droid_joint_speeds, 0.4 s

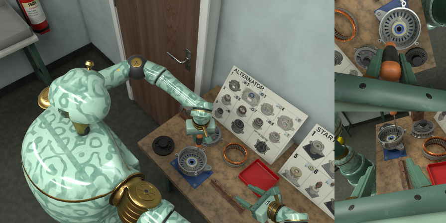R joints 60 74 -80 76 -58 94 -138, 396 -376 223, -1 88 -48, 100 1 -1, 60. L joints 100 -9 -110 72 -103 87 -76, 429 -95 235, 2 2 -100, -78 62 -1, 29. Torso joints 462. Base. Camera -71 -521 1283, 38 47 -80, 76 -65 -3

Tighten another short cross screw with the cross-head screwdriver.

[0.00, 0.00, 0.00, 0.00, 0.00, 0.00, 0.00, 0.46, -0.12, 0.02, 0.14, -0.04, -0.19, 0.16, 2.03, 1.00, 0.000, 0.000, 0.000, 0.000]
